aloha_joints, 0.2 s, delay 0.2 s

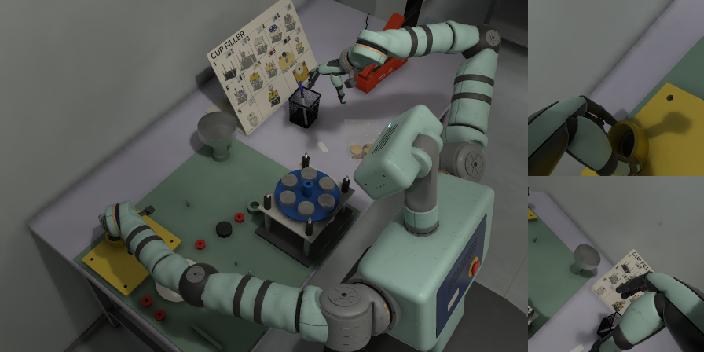R joints 151 93 -104 123 -111 90 -147, 475 -239 1096, 0 0 -100, 100 0 0, 81, tips 13 -10 103, 18 89 104, 3 90 105. L joints 87 43 -67 37 91 -54 30, 775 301 803, 0 0 -100, -100 0 0, 33, tips 13 -8 105, 13 -69 105, 5 -37 60. Torso joints 149. Base. Camera -29 643 1993, 40 -49 -78, -78 -62 -1
[1.517, 0.755, -1.177, 0.639, 1.581, -0.944, 0.515, 0.40, 0.013, -0.008, 0.105, 0.013, -0.069, 0.105, 0.005, -0.037, 0.060, 2.632, 1.619, -1.823, 2.145, -1.942, 1.571, -2.566, 1.00, 0.013, -0.010, 0.103, 0.018, 0.089, 0.104, 0.003, 0.090, 0.105, 0.149, 0.000, 0.000, 0.000]

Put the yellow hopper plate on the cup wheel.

[1.588, 0.869, -1.232, 0.848, 1.602, -1.051, 0.688, 0.22, 0.015, -0.042, 0.097, 0.016, -0.035, 0.096, 0.005, -0.037, 0.055, 2.629, 1.620, -1.824, 2.149, -1.944, 1.567, -2.562, 1.00, 0.013, -0.010, 0.103, 0.018, 0.089, 0.104, 0.003, 0.090, 0.105, 0.150, 0.000, 0.000, 0.000]
